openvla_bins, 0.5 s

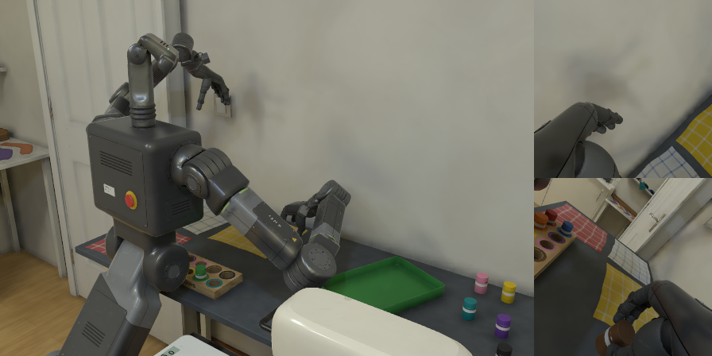R 70 170 1593, -17 85 50, -68 -47 56, 25, tips 15 26 124, 23 65 125, 7 67 125, -10 43 56, -22 42 50. L -182 -251 1787, 0 94 35, -75 23 -62, 96, tips 15 12 123, 21 -106 124, 4 -106 125, -13 -107 122, -28 -104 102. Base. Camera 831, 0 -94 -35

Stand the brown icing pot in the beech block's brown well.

46 131 119 128 63 104 26 129 128 128 128 128 128 128 127 128 128 128 128 128 128 128 128 128 128 128 128 128 255 128 128 128 128 128 128 128 128 128 128 128 128 128 128 128 128 128 128
